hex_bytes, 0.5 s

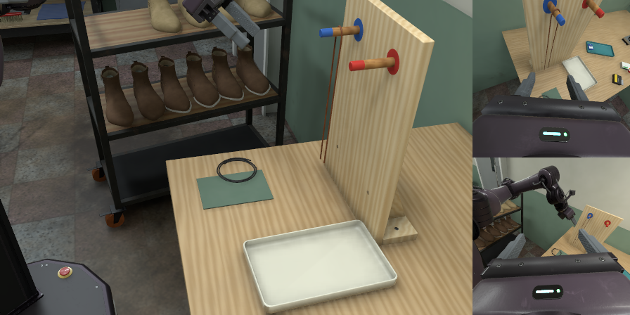R -345 237 701, 71 18 68, 70 -31 -65, 110. L 19 353 845, 73 63 -27, -29 -8 -95, 64. Camera 1528, 0 60 80, 100 0 0

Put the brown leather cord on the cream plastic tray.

7FF7F47FE7FF80080000083E81A8968BD7FB7AE6AA
